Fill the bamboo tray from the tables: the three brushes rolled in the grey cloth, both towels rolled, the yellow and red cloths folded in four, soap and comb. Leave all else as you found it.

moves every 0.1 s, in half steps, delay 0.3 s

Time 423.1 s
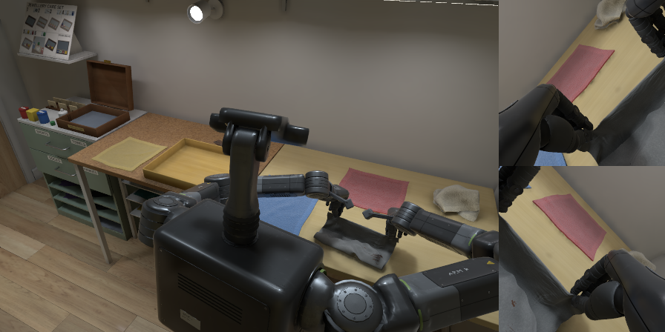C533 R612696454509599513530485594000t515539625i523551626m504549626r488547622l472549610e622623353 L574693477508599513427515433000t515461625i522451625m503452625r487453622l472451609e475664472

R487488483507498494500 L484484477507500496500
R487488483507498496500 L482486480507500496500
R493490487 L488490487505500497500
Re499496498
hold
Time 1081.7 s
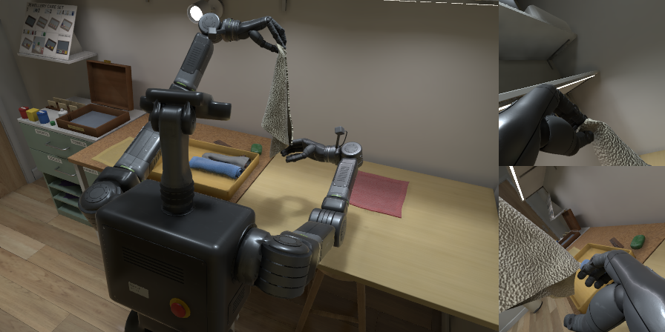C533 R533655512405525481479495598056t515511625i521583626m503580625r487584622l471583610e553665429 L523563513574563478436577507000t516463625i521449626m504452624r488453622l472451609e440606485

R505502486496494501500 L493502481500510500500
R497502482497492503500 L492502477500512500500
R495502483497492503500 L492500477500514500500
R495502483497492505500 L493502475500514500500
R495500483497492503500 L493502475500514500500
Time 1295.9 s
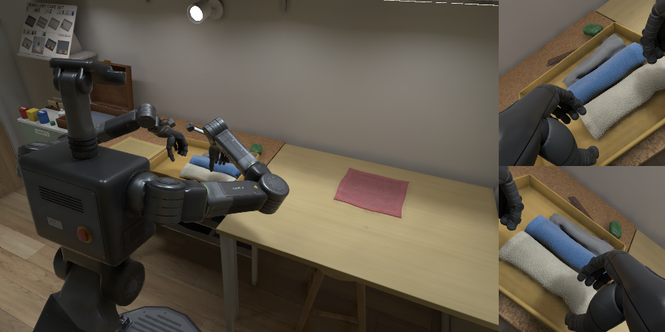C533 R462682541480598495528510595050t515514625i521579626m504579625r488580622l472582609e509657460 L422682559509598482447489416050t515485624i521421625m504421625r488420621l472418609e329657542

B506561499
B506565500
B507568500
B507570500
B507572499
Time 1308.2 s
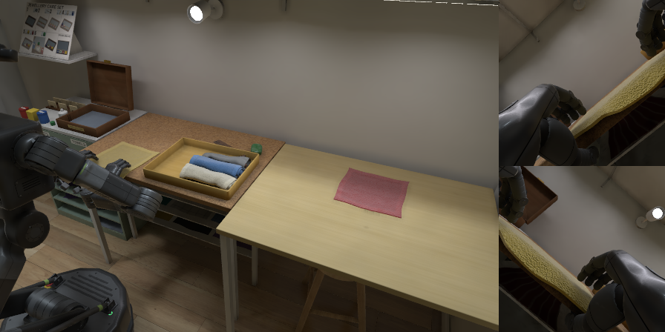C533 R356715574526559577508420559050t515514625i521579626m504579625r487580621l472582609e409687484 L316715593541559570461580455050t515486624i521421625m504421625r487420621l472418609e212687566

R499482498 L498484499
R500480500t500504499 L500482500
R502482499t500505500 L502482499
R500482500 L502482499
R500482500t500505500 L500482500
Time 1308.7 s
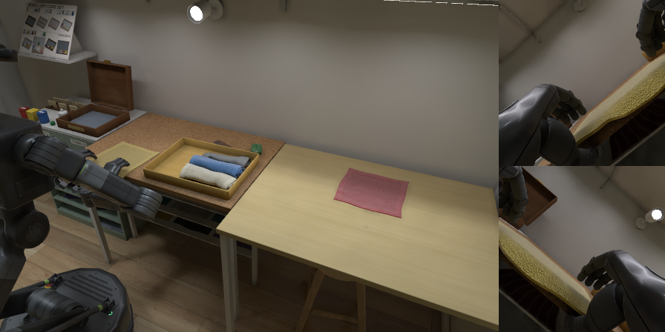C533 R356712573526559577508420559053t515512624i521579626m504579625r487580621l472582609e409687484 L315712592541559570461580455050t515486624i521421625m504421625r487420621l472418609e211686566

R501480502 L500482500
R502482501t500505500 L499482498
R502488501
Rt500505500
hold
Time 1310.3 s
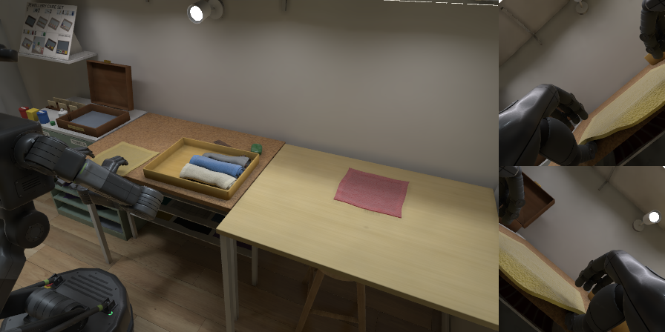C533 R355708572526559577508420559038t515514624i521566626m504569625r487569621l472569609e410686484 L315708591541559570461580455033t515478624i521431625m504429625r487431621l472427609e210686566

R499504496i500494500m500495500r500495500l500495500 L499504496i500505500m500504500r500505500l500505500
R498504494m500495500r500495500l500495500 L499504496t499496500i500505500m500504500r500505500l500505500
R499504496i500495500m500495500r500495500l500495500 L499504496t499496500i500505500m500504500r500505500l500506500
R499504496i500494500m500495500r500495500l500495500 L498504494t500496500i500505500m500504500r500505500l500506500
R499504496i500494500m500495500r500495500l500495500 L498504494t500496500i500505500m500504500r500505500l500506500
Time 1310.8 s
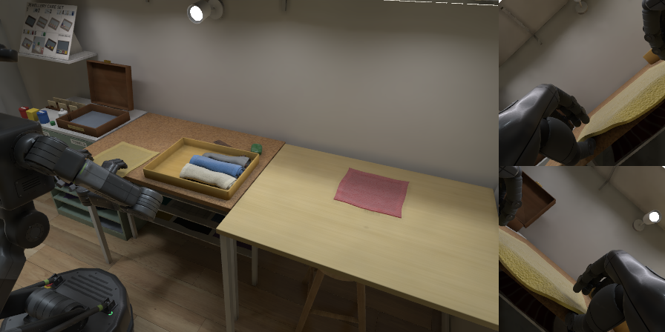C533 R355709571526559577508419559030t515514624i521557626m504562625r487562622l472562609e410687484 L314709590541559570461580455022t516474624i521438625m504435625r487438621l472434609e209686565

R497504497i500494499m500495500r500495500l500495500 L499504496t500496500i500506500m500504500r500505500l501506500
Ri500495498m500495500r500495500l501495500 Lt500496500i500506500m500504500r500505500l501506500
R499500498m500495500r500495500l501495500 Lt500496500i500506499m500504500r500505500l500506500
Rm500495500r500495500l500495500 Lt500495500i500506498m500504500r500505500l500506500
Rm500495500r500495500 Lt500495500m500504500r500505500l500505500
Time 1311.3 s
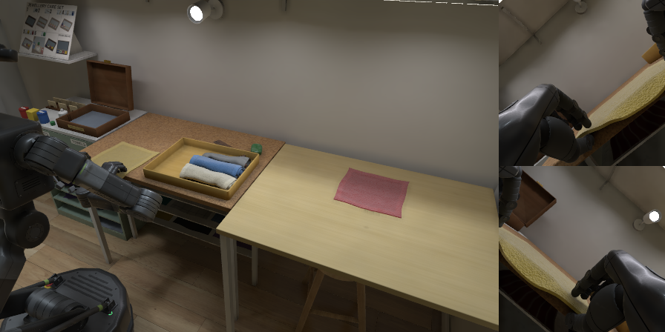C533 R354711570526559577508420559022t515514624i521549625m504553625r487554622l472554609e409687483 L314711589541559570461580455009t515467624i521447626m504441625r487446622l473444610e209687565

Rt501512499m500499499r500496500l500498500 Lt500495500i500504499m500504500r500504500
Rt501520498i499496499m500498499 Lt500494500m500504500
Rt502525495i499492497m500497497 Lt500493499m500505500
Rt501519496i499491496m501495498 Lt500493499m500505500
Rt501513497i499491496m501494498 Lt500497499i499502499m500505500
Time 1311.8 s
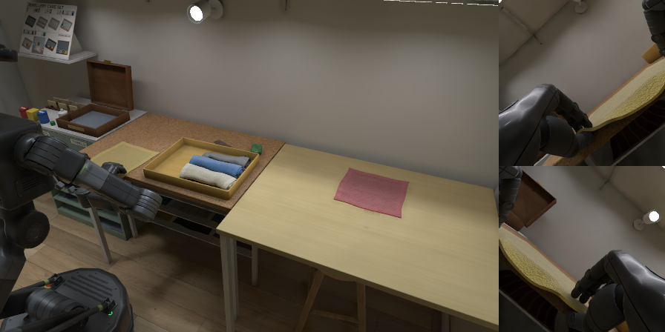C533 R354711570526559577508419559010t515523624i521548625m504549625r487547622l472549609e409687483 L314711589541559570461580455002t515465625i521449626m504447625r487453622l472451610e209687565

Lt500491498i499504499m500501499
Rt501512497 Lt501484495i499508497m500503498
R500500500 Lt502477492i499512496m500504497
Lt502477491
Lt502478492m501505497
Li498512495
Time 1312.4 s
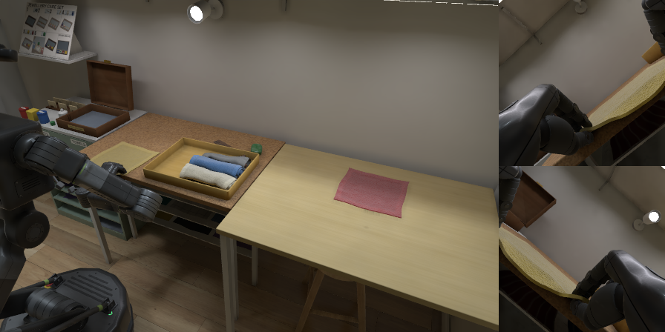C533 R354711570526558577508419559000t515533623i519548625m505547625r487547622l473549609e409687483 L314711589541559570461580455000t515463626i521449626m504449626r487453622l472451610e209687565

hold
R500500500 L500498500
R501492502493498504500 L501490504492502502500e497488513
R502482501484498508500 L502480508483502506500
R503474503480498511500t501512496 L504474509479502507500
R503474503480498511500 L504472509477502508500
R504474507480500511500 L505474511479502507500
R507474513480500509500 L508472514481500507500
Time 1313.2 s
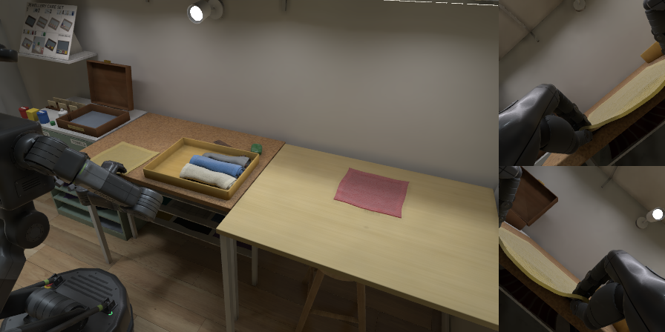C533 R354709570524563574509423563000t515533623i519548625m505547625r487547622l473549609e410686483 L314709589540563567459577452000t515461625i520448626m504449625r487453622l472451610e209685567

R508472516482500509500e514476523 L508474516481500507500
R511472518482500511500e515472525 L508472516481500505500
R508472516482500511500t501513496 L508474516481500507500
R508474516482500509500 L508474516481500507500
R508474516484500508500 L508472516481500507500
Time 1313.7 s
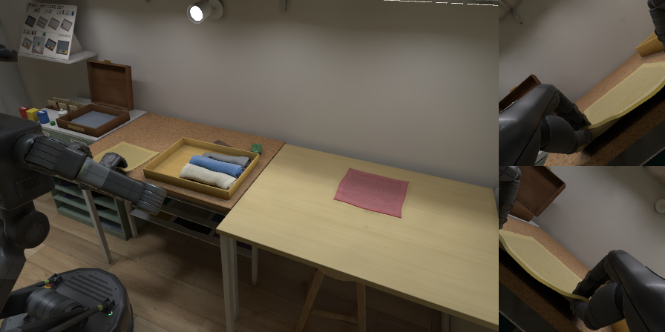C533 R355704572517576562515435575000t515533623i519548625m505546625r487547622l473549609e414681486 L316704592536576554454565440000t515461625i520448626m504449625r487453622l472451610e210681572

R508474516482500511500 L509474518479500507500
R512474522480500511500 L512474522477500508500e519470534
R515474527478502510500 L513474528477498508500e522468536
R516476531478502510500 L514474531477498508500e524468535
R516476531478500512500 L514476531475498508500
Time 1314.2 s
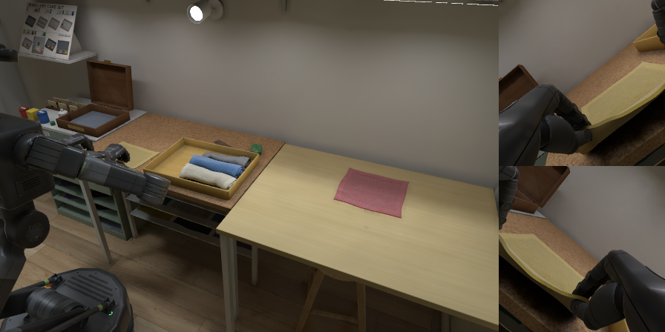C533 R357697576509587549521451584000t515533623i519547625m505546625r487547622l473549609e417674493 L318697596531587539450549429000t515461625i520448626m504449625r487453622l472451610e214674580

R516476531478500512500 L516476531475500508500
R516474531476502512500 L516476529475500508500
R516476529476502512500e504464532 L516476529475500508500
R516476529478500512500 L514476531475500508500
R517484533478500512500 L515484533477498508500
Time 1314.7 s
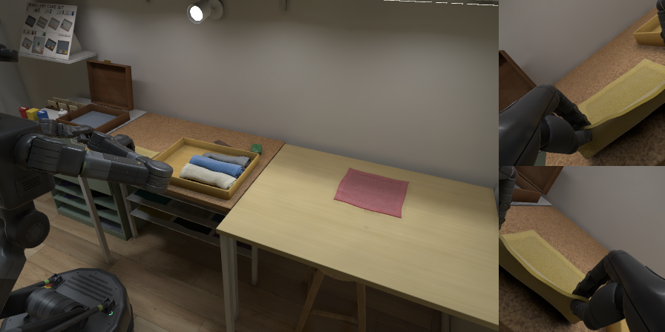C533 R361693583501594533525468591000t515533623i519547624m505546625r487547622l473549609e419668499 L321693603524594522448532421000t515461625i520448626m504449625r487453622l472451610e219668586

R517492535478502512500 L517492535478498510500
R518498537476502510500 L519498534476498510500
R518498537478502510500 L520498536475500508500
R520498536478502512500 L518500537477498508500
R519500534478502512500 L518498537477498508500
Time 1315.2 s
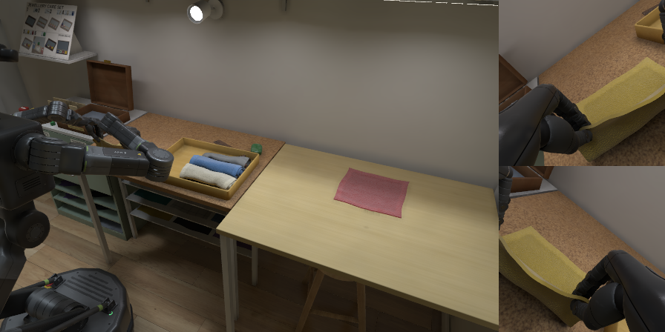C533 R365689590491599514529489595000t515533623i519547624m505546625r487547622l473549609e419661506 L325689610517599503447511416000t515461625i520448626m504449625r487453622l472451610e227663592

R520500536478500512500 L518498537477498508500
R517500535478500510500 L517500535477500508500e543480514
R517506533480502509500 L515506533480500509500
R513512528481502507500 L513512528484498508500
R513518526485502506500 L513518526486498508500
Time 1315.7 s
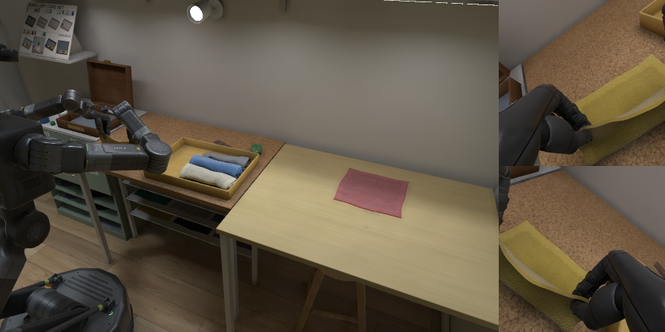C533 R369689599481598495530511595000t515533623i519547624m505546625r487547622l473549609e416657514 L330689619509598482448489415000t515461625i520448626m504449625r487453622l472451610e236659595

R513518526485502506500 L513520526485498506500
R515518525485502506500 L513518528483498506500
R513518528483500506500 L513518528486498508500
R513518528485500506500 L513516526486500508500
R513518526485502506500 L512518524486500508500
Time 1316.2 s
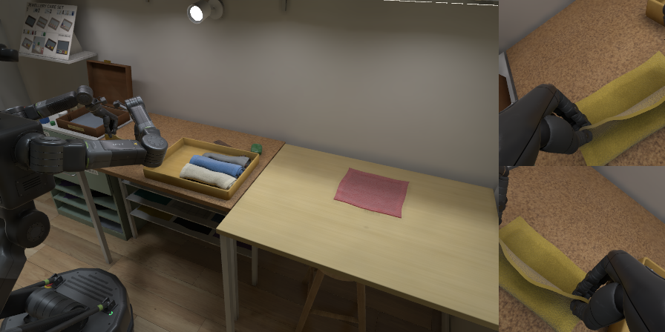C533 R373693606474594480529528592000t515533623i519547624m505546624r487547622l473549609e411656522 L333693626502594467450472418000t515461625i520448626m504449625r487453622l472451610e246657597

R511516518489502505500 L511516520489498505500
R507514513491500504500 L508514514493498504500
R505512511495500503500 L505514511494500502500
R505512511494500502500 L505512511492500502500
R505512511494500502500 L507514511493500504500
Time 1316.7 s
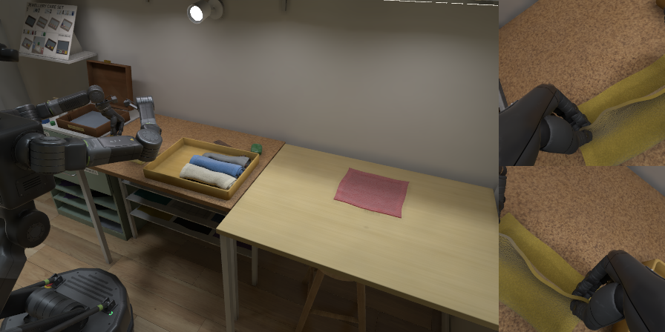C533 R377698612468589467528542586000t515533623i519547624m505546624r487547622l473549609e403654531 L337698632496589454453458422000t515461625i520448626m504449625r487453622l472451610e259655597

R507514511494500502500 L507512511495500503500
R507514511494500502500 L504514509495500503500
R506512509494500502500 L504512509494500502500
R502506506
R500502500498502501500
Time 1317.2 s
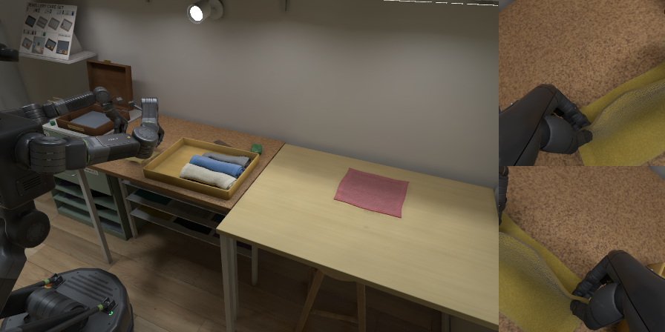C533 R378701615466586463527547584000t515533623i519547624m505546624r487547622l473549609e399654534 L338701635494586450454453425000t515461625i520448626m504449625r487453622l472451610e264654597

hold
R499496496500500500500 L498498499
R499498498
hold
hold
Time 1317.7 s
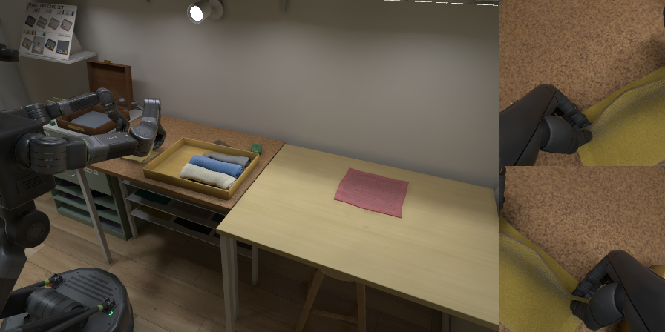C533 R379703616465585460527550583000t515533623i519547624m505546624r487547622l473549609e397653536 L339703636493585447454450426000t515461625i520448626m504449625r487453622l472451610e268654596

hold
hold
R499496496 L498496494
R498496494
hold
L498498499
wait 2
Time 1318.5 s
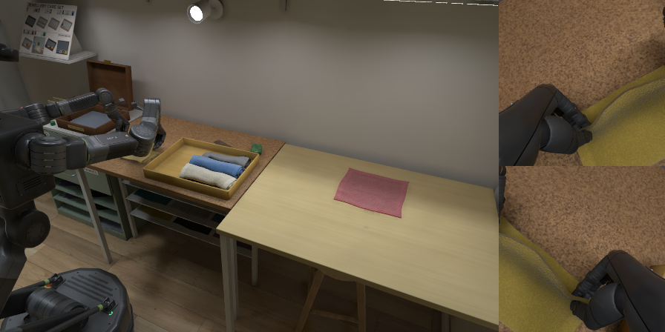C533 R379703616465585460526550583000t515533623i519547624m505546624r487547622l473549609e397653536 L339703636493585447454451426000t515461625i520448626m504449625r487453622l472451610e267654596

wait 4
R500502500 L500500500
R501504502 L501504502
R501508502 L503508503
R501508502 L503508503
R502508501 L503508503
R502508501 L503506503
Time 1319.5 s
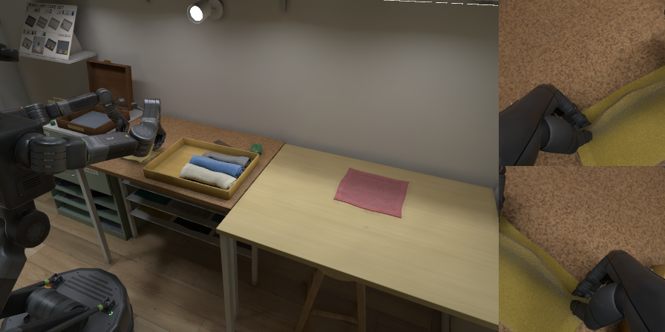C533 R379704616465585460526550583000t515533623i519547624m505546624r487547622l473549609e396653536 L339704636493585447454450426000t515461625i520448626m504449625r487453622l472451610e268654596

R500506500502500499500 L501506502502500499500
R500506500504500499500 L500506500504500499500
R499506498504500499500 L498508499504500499500
R499506498504500499500 L499506498504500499500
R499504498504500499500 L499504498504500499500
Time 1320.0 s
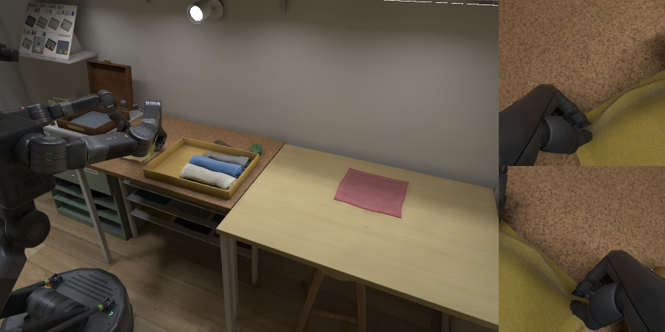C533 R379707617465585461526549583000t515533623i519547624m505546624r487547622l473549609e395655537 L340706638493585448454451426000t515461625i520448626m504449625r487453622l472451610e270654595

hold
hold
hold
hold
R499496498507500496500 L499496498507500496500
